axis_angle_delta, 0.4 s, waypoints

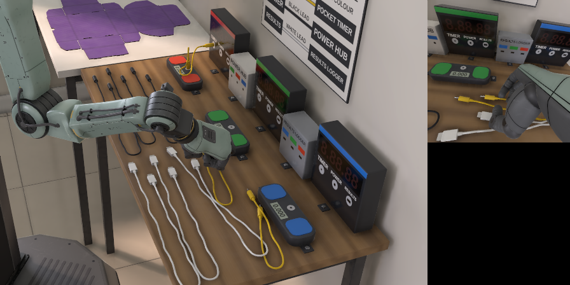R 529 56 817, -20 39 -90, 96 28 -9, 9, tips 22 36 129, 23 77 131, 8 52 90, -14 48 80. Base. Camera 747 -1124 1702, -14 81 -57, 98 19 4

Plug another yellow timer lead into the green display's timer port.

position: 1.1 2.2 -2.0; rotation: -0.26 -0.09 0.96 8.6; gripper: 0.9; thumb: 0.0 -0.1 0.0; index: 0.0 0.0 0.0; middle: 0.0 0.0 0.0; ring: 0.0 0.0 0.0
base: 0.0 0.0 0.0
